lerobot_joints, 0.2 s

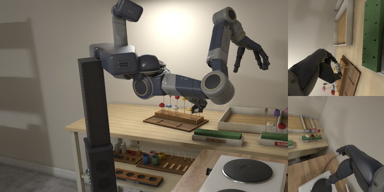R joints 55 96 -41 94 73 -110 34, 486 -294 495, 1 1 -100, 100 -8 1, 96, tips 15 -12 123, 21 106 124, 4 106 125, -13 107 122, -28 104 102. L joints 32 79 -113 97 27 -99 70, 513 249 160, -2 66 -75, -99 -13 -8, 21, tips 15 -22 124, 15 -70 125, 6 -44 63, -10 -43 56, -22 -42 51. Torso joints 706. Base. Camera -287 -1393 743, 27 93 -25, 95 -30 -7
{"right_j1.pos": 54.9, "right_j2.pos": 95.8, "right_j3.pos": -40.9, "right_j4.pos": 93.6, "right_j5.pos": 72.6, "right_j6.pos": -109.5, "right_j7.pos": 34.5, "right_grip.pos": 100, "right_thumb_x.pos": 15.0, "right_thumb_y.pos": -12.0, "right_thumb_z.pos": 123.1, "right_index_x.pos": 21.1, "right_index_y.pos": 105.6, "right_index_z.pos": 124.2, "right_middle_x.pos": 4.0, "right_middle_y.pos": 106.3, "right_middle_z.pos": 125.3, "right_ring_x.pos": -12.5, "right_ring_y.pos": 106.7, "right_ring_z.pos": 121.6, "right_little_x.pos": -28.1, "right_little_y.pos": 104.4, "right_little_z.pos": 102.2, "left_j1.pos": 31.9, "left_j2.pos": 79.4, "left_j3.pos": -112.6, "left_j4.pos": 97.2, "left_j5.pos": 26.6, "left_j6.pos": -98.6, "left_j7.pos": 70.3, "left_grip.pos": 22, "left_thumb_x.pos": 15.4, "left_thumb_y.pos": -21.6, "left_thumb_z.pos": 124.1, "left_index_x.pos": 15.5, "left_index_y.pos": -70.5, "left_index_z.pos": 125.4, "left_middle_x.pos": 6.4, "left_middle_y.pos": -44.5, "left_middle_z.pos": 62.9, "left_ring_x.pos": -10.1, "left_ring_y.pos": -42.9, "left_ring_z.pos": 55.9, "left_little_x.pos": -21.8, "left_little_y.pos": -42.0, "left_little_z.pos": 50.8, "t1.pos": 705.6, "forward.pos": 0.0, "left.pos": 0.0, "turn_left.pos": 0.0}

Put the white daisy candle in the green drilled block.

{"right_j1.pos": 55.0, "right_j2.pos": 95.9, "right_j3.pos": -40.8, "right_j4.pos": 93.7, "right_j5.pos": 72.7, "right_j6.pos": -109.6, "right_j7.pos": 34.5, "right_grip.pos": 100, "right_thumb_x.pos": 14.9, "right_thumb_y.pos": -12.0, "right_thumb_z.pos": 123.1, "right_index_x.pos": 21.1, "right_index_y.pos": 105.6, "right_index_z.pos": 124.3, "right_middle_x.pos": 3.9, "right_middle_y.pos": 106.3, "right_middle_z.pos": 125.3, "right_ring_x.pos": -12.6, "right_ring_y.pos": 106.7, "right_ring_z.pos": 121.6, "right_little_x.pos": -28.1, "right_little_y.pos": 104.3, "right_little_z.pos": 102.2, "left_j1.pos": 22.3, "left_j2.pos": 77.2, "left_j3.pos": -109.0, "left_j4.pos": 92.5, "left_j5.pos": 29.2, "left_j6.pos": -105.2, "left_j7.pos": 72.7, "left_grip.pos": 6, "left_thumb_x.pos": 16.4, "left_thumb_y.pos": -33.8, "left_thumb_z.pos": 121.4, "left_index_x.pos": 17.0, "left_index_y.pos": -59.4, "left_index_z.pos": 123.5, "left_middle_x.pos": 6.4, "left_middle_y.pos": -44.6, "left_middle_z.pos": 62.9, "left_ring_x.pos": -10.2, "left_ring_y.pos": -43.3, "left_ring_z.pos": 55.6, "left_little_x.pos": -21.1, "left_little_y.pos": -41.1, "left_little_z.pos": 51.3, "t1.pos": 705.3, "forward.pos": 0.0, "left.pos": -0.1, "turn_left.pos": 0.0}
